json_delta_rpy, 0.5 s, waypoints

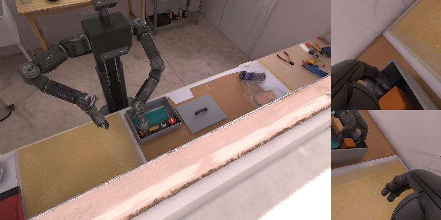R 492 -261 162, 0 0 -100, 94 35 0, 54, tips 12 6 105, 20 73 106, 6 72 106, -9 33 55, -18 33 50. L 614 -50 61, 5 -1 -100, -100 4 -5, 43, tips 12 -10 105, 20 -66 106, 5 -66 105, -9 -36 47, -18 -35 42. Base. Camera 1177 -311 1248, -45 34 -83, 52 85 7

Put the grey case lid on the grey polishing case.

{"right": {"position": {"x": -0.1, "y": -0.1, "z": 0.0}, "grip": 0.68, "thumb": {"thumb_x": 0.0, "thumb_y": -0.3, "thumb_z": 0.0}, "index": {"index_x": 0.0, "index_y": 0.2, "index_z": 0.0}, "middle": {"middle_x": 0.0, "middle_y": -0.1, "middle_z": 0.0}, "ring": {"ring_x": 0.0, "ring_y": 0.0, "ring_z": 0.2}, "little": {"little_x": 0.2, "little_y": 0.0, "little_z": 0.0}}, "left": {"position": {"x": -2.3, "y": 9.4, "z": 53.5}, "rotation": {"roll": 0.0, "pitch": 0.1, "yaw": 0.0}, "grip": 0.53, "thumb": {"thumb_x": 1.0, "thumb_y": -1.1, "thumb_z": 0.0}, "index": {"index_x": 0.0, "index_y": -0.2, "index_z": 0.0}, "middle": {"middle_x": 0.0, "middle_y": 0.2, "middle_z": 0.0}, "ring": {"ring_x": 0.1, "ring_y": 2.0, "ring_z": 6.8}, "little": {"little_x": -0.2, "little_y": 0.8, "little_z": 4.5}}, "base": {"forward": 0.0, "left": -0.1, "turn_left": 0.0}}
